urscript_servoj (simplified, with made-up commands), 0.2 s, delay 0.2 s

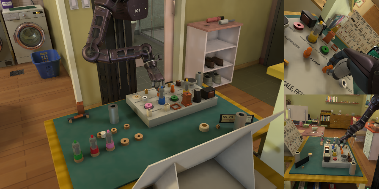R joints -2 36 -32 121 -5 -80 66, 381 -190 86, 0 1 -100, 93 -37 0, 6, tips 11 30 103, 20 48 104, 5 49 105, -9 36 47, -18 35 43. Torso joints 808. Base. Camera 1000 -1019 640, -58 66 -49, 76 65 -4
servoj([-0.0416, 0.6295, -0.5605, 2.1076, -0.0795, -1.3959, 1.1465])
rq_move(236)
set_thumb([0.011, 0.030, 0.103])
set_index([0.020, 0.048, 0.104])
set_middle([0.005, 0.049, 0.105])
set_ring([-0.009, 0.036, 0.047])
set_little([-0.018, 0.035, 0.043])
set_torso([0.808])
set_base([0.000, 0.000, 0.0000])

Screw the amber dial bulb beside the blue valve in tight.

servoj([-0.0476, 0.6094, -0.5456, 2.1055, -0.0994, -1.4116, 1.1317])
rq_move(255)
set_thumb([0.015, 0.043, 0.099])
set_index([0.018, 0.042, 0.103])
set_middle([0.005, 0.043, 0.103])
set_base([0.000, 0.000, 0.0003])
